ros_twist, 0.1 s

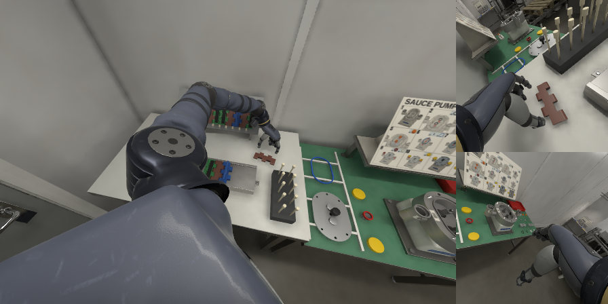R 478 -377 302, 26 0 -97, 97 -1 26, 96, tips 15 -12 123, 21 106 124, 4 106 125, -13 107 122, -28 104 102. L 524 401 55, -17 -12 -98, -57 82 0, 53, tips 15 -1 125, 15 -93 125, 6 -44 74, -10 -40 66, -21 -39 60. Base. Head 60 52. Camera 88 65 680, 31 53 -79, 87 -50 0

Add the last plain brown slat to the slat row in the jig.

right_twist: {linear: {x: 0.000, y: 0.000, z: 0.000}, angular: {x: 0.00, y: 0.00, z: 0.00}}
right_gripper: {position: 0.096}
right_thumb: {thumb_x: 0.000, thumb_y: 0.000, thumb_z: 0.000}
right_index: {index_x: 0.000, index_y: 0.000, index_z: 0.000}
right_middle: {middle_x: 0.000, middle_y: 0.000, middle_z: 0.000}
right_ring: {ring_x: 0.000, ring_y: 0.000, ring_z: 0.000}
right_little: {little_x: 0.000, little_y: 0.000, little_z: 0.000}
left_twist: {linear: {x: -0.006, y: -0.008, z: -0.089}, angular: {x: 0.00, y: 0.00, z: 0.00}}
left_gripper: {position: 0.053}
left_thumb: {thumb_x: 0.000, thumb_y: 0.000, thumb_z: 0.000}
left_index: {index_x: 0.000, index_y: 0.000, index_z: 0.000}
left_middle: {middle_x: 0.000, middle_y: 0.000, middle_z: 0.000}
left_ring: {ring_x: 0.000, ring_y: 0.000, ring_z: 0.000}
left_little: {little_x: 0.000, little_y: 0.000, little_z: 0.000}
cmd_vel: {linear: {x: 0.000, y: 0.000}, angular: {z: 0.00}}
head: {pan: 0.00, tilt: 0.00}
